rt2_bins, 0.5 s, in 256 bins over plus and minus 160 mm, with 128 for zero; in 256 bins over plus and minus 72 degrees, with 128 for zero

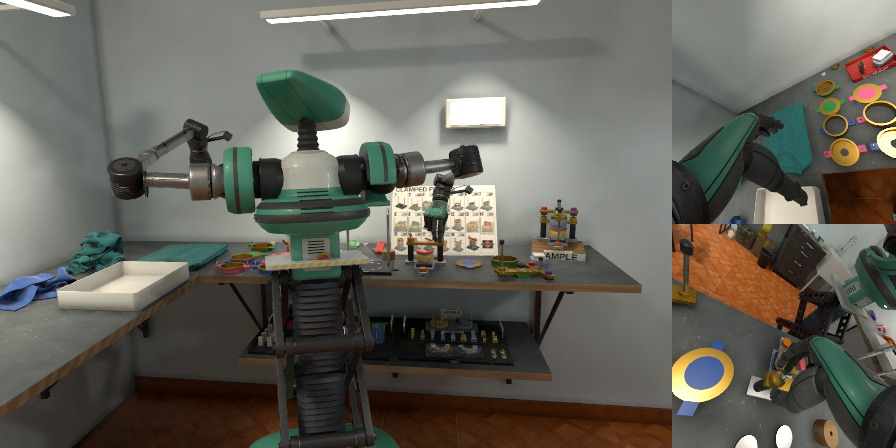R 317 -501 108, 0 1 -100, -82 57 0, 34, tips 15 22 124, 23 71 125, 6 71 125, -10 41 66, -22 39 60. L 398 333 335, 0 1 -100, -100 -1 0, 96, tips 15 12 123, 21 -106 124, 4 -106 125, -13 -107 122, -28 -104 102. Base. Camera -1461 140 523, 97 -14 -19, -15 -99 -3

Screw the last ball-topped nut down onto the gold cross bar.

0 128 128 127 128 128 133 168 128 129 128 128 127 128 128 127 128 128 128 128 128 128 128 128 128 128 128 128 128 0 128 128 128 128 128 128 128 128 128 128 128 128 128 128 128 128 128 128
